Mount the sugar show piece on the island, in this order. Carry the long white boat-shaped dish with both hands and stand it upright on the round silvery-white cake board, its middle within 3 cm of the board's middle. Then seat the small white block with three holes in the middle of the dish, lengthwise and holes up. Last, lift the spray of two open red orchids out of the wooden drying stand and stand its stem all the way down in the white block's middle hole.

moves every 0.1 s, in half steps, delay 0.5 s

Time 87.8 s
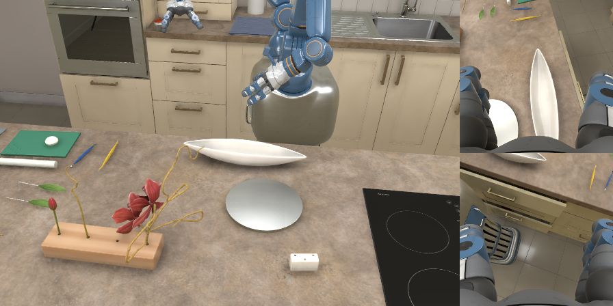C535 R452638669513567427402499482115t500428616i515570617m485570617e514573726 L520645547420558514521505598115t500572616i515429617m485429617e564560595

hold
R503504492501498502500t500505500i500494500m500494500 L500502500499500498500
R506510480502494505500t500511500i500488500m500488500 L502506499499500494500
R511518460506488508500t500511500 L504514500499500487500
R516528438510484513500t500510499i500490499m500490499 L506522499498500481500
R522538422512480517500t500510499i500490499m500490499 L506528499496498477500
R525542414513476518500t500511500i500489500m500489500 L505532498497498473500
R524544412514474520500t500511500i500488500m500488500 L506534499496498471500
R523544411514476520500t500512500i500488500m500488500 L506536499495500469500
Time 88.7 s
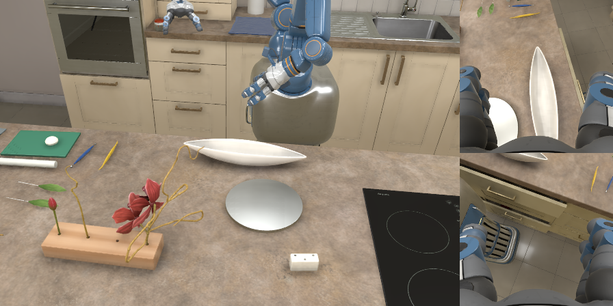C535 R453640666514568428402497479106t500435617i515563618m485563618e514573725 L520646547422560514521505598115t500572616i515429617m485429617e564559595

R524542412513476518500t500511500i500488500m500488500 L507536501497500469500
R525542414510474517500t500512500i500488500m500488500 L508536499498498470500
R523542415507474516500t500512500i500488500m500488500 L508534499496498471500
R522540418505474515500t500512500i500488500m500488500 L506534499495498469500
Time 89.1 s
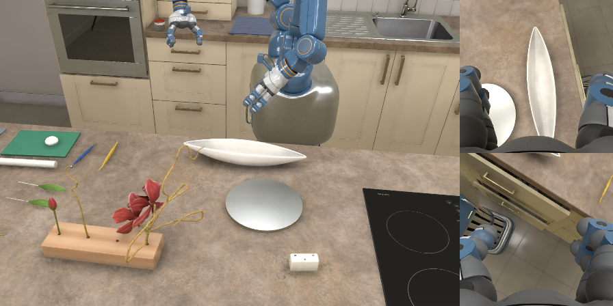C535 R457648649516576438408488462083t500446616i515552617m485552617e511573718 L521653547434574512521503598115t500572616i515429617m485429617e564559596

R522540422501472513500t500503499i500498499m500498499 L507534501495498469500
R521540425500472511500t500508497i500493498m500493498 L507534501496498471500i500501500m500501500
R519538426498472510500t500504500i500496500m500496500 L506534499496500471500t500495500i500505500m500505500
R518536428496470506500t500507498i500495499m500495499 L506532499495500469500
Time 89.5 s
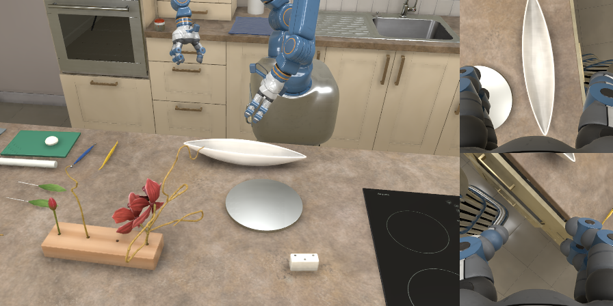C535 R462658629516584448420480444058t500459616i515539618m485539618e505576705 L523661547452587509521501598115t500572616i515429617m485429617e563559596

R517538431494468505500t500500501i500500501m500500501 L506532499495498469500i500505500m500505500
R518538433493468503500t500502500i500498500m500498500 L506532499493498470500t500496500i500504500m500504500
R518536433490470502500t500506498i500494498m500494498 L506534499494498472500t500495500i500504500m500504500
R517534435489468500500t500501500i500499500m500499500 L507534501496498471500t500499500i500501500m500501500
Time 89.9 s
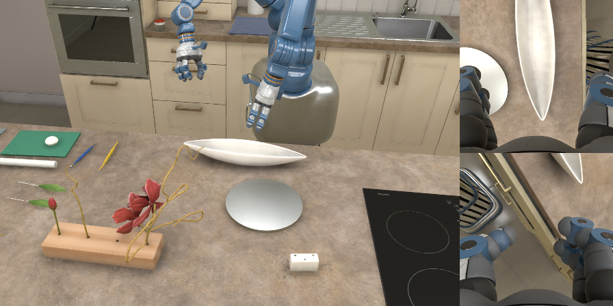C535 R467667612519586453436474428042t500467615i515532617m485532617e500582692 L524668547473596506520500598115t500572616i515430617m485430617e561560594

R517536435489468500500t500505499i500496499m500496499 L507532501495496469500t500495502i500504501m500504501
R517536435489468500500t500497501i500502501m500502501 L506532499493498470500t500498500i500502500m500502500
R515536436489468500500t500497501i500502501m500502501 L505532498493498470500t500496501i500503501m500503501
R514536434489468500500 L505532498493498470500t500491501i500507501m500507501e488540435
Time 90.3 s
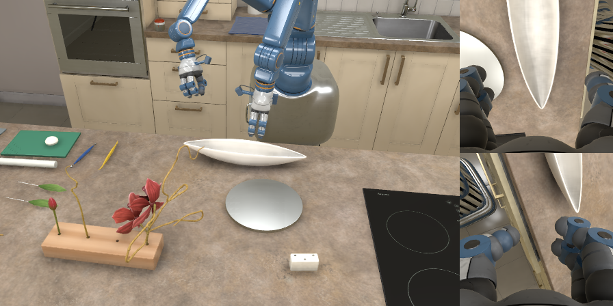C535 R471675597527585454456469416036t500470615i515529617m485529617e494592680 L525676547495600501519500598107t500566616i515436618m485436618e558562587

R515534436489468500500 L506532499492498473500t500500499i500500499m500500499
R516532438489470500500 L505528498493498475500t500498500i500501500m500501500
R513526450491478500500 L504520498495498480500t500494500i500505500m500505500
R508518468494486501500 L503514501497498488500t500503499i500498499m500498499
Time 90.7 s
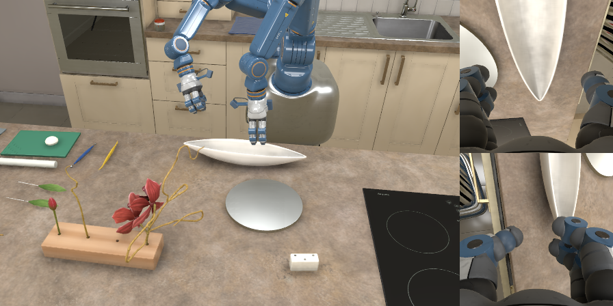C535 R474683582539581456478462410031t500473615i515526616m485526616e490607669 L526683547517599498518499598100t500562617i515439618m485439618e556567576

R503508483496492502500 L503508501498500495500
L503502501498500496500
hold
hold
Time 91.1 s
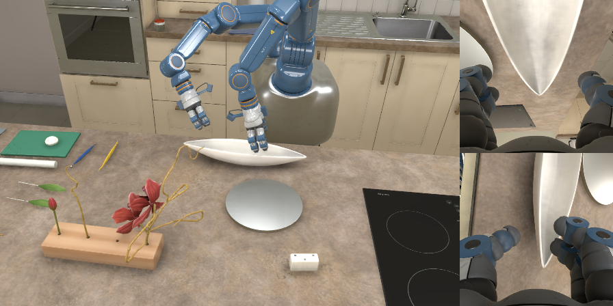C535 R478691569549578460499455411035t500470615i515528617m485528617e492626654 L527690547536593493516501599095t500559617i515442618m485442618e552576563

hold
E510500
E534500
E562500
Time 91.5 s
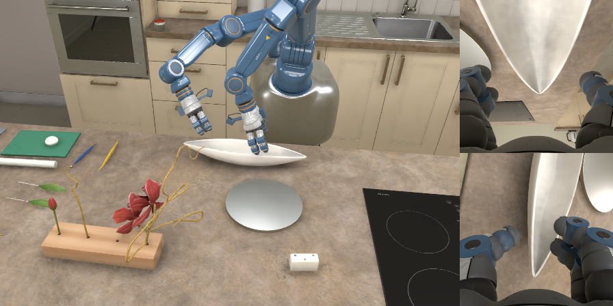C535 R478693565550577461504453412035t500470615i515528617m485528617e496636647 L527691547541591492516501599098t500561616i515441617m485441617e550579560

E579500
E574500
E550500
hold
hold
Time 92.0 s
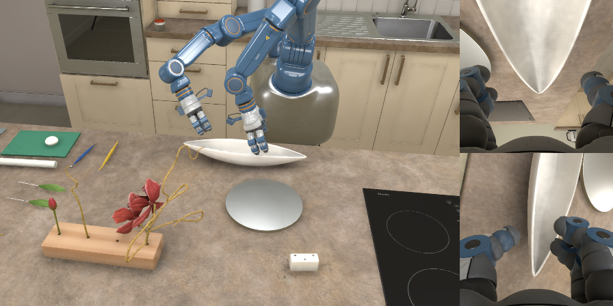C535 R478693565550577461504453412035t500470615i515528617m485528617e496636647 L527691547541591492516501599099t500562616i515440617m485440617e550579560

hold
hold
hold
hold
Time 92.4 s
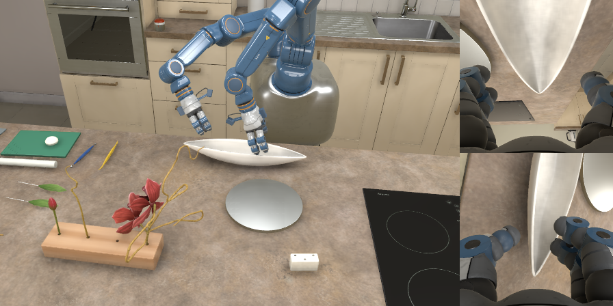C535 R478693565550577461504453412035t500470615i515528617m485528617e496636647 L527691547541591492516501599099t500562616i515440617m485440617e550579560

R502508498498500500500t500502500i500498500m500498500 L502510502
R504520496496498500500t500501500i500499500m500499500 L506520502502500502500
R506532494496498502500t500503499i500497499m500497499 L510532500
R508538490496500502500t500503500i500496500m500496500 L512540498t500498500i500503500m500503500
R512538490t500504500i500496500m500496500 L508540500t500495500i500505500m500505500
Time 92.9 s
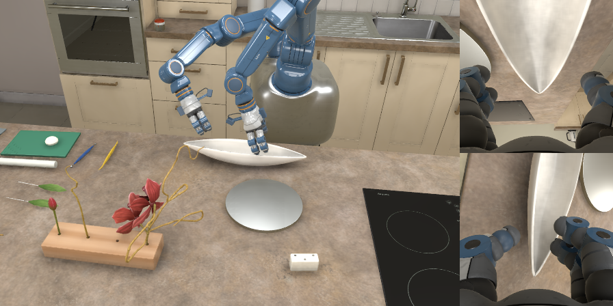C535 R478693565550577461504453412035t500470615i515528617m485528617e496636647 L527691547541591492516501599099t500562616i515440617m485440617e550579560

R514534489498500500500t500503501i500496501m500496501 L504536500i500505500m500505500
R512524490t500503501i500496500m500496500 L502530500t500495500i500505500m500505500
R510518492t500504500i500495500m500495500 L502524502t500499500i500502500m500502500
R506510496t500501499i500498499m500498499 L502512500t500496501i500504501m500504501e504514488
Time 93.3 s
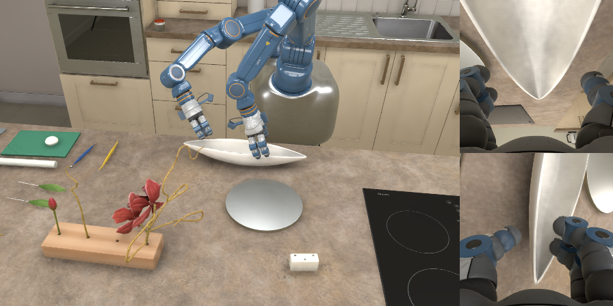C535 R479698564550577460505451413032t500472615i515527617m485527617e496638647 L529697547540591493516500599099t500562616i515440617m485440617e550582557

Rt500505498i500496498m500496498 Lt500499500i500501500m500501500e506506494
Rt500501500i500499500m500499500 Lt500496500i500504500m500504500
Rt500503499i500497499m500497499 Lt500499500i500502500m500502500
Rt500500501i500500501m500500501 Lt500496500i500505500m500505500
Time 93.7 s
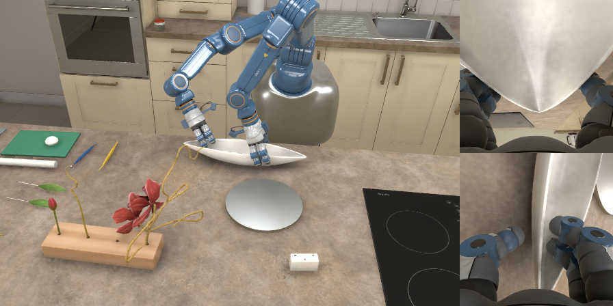C535 R481704562550576459505450414025t500475616i515523618m485523618e498643646 L530704547540591493516500599089t500557616i515445617m485445617e548588552

Rt500503501i500496501m500496501 Lt500496500i500505500m500505500
Li500505500m500505500
Rt500504500i500496500m500496500 Lt500496500i500505500m500505500
Rt500505500i500494501m500494501 Lt500496500i500505500m500505500
Rt500505500i500493502m500493502 Lt500501500i500501500m500505500
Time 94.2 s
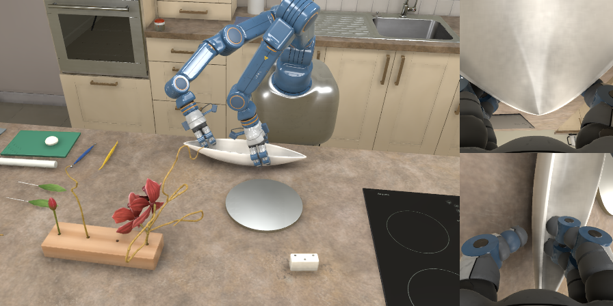C535 R482705562550576459505450414018t500479615i515519617m485519617e499644645 L530705547540591493516501599083t500554616i515448617m485448617e548589551

Rt500505500i500493502m500493502 Lm500505500
Rt500505500i500492500m500492500 Lt500497500i500503500m500502500
Ri500494499 Lt500492500i500506500m500504500
Rt500502498i500495497m500496498 Lt500488499i500508499m500506499
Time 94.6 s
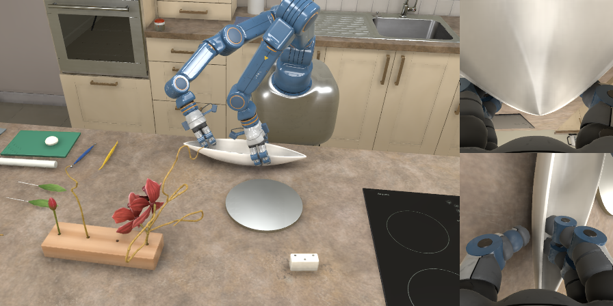C535 R482705562550576459505450414012t500481616i515516618m485516618e499644645 L530705547540591493516501599075t500550616i515453617m485453617e548589551

Rt500506496i500492496m500495497
Rt500509493i500490494m500493495 Lt500489499i500509499m500508499
Rm500495496
R500498500m500496497
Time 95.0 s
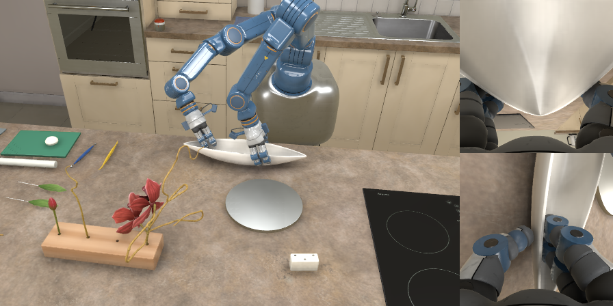C535 R482705562550576459505450414003t500486616i515512621m485511621e499644645 L530705547540591493516501599074t500551616i515454617m485456618e548589551

R502488498500502500500t500509495m500497497 L502490496502502500500
R504478496500504500500m500497497 L504478490
R508464492500506500500 L505464482500504500500
R510454488500508500500 L505456476500508500500
R513454483498510500500 L505456468500510500500t500490499i499509499m500509499
